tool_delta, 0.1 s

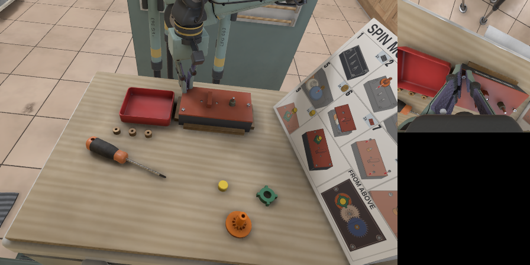R -3 437 526, 0 100 0, 95 0 31, 7. Base. Camera 516, 5 78 63, 100 -7 0

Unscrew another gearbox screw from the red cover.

R499497500500500439493
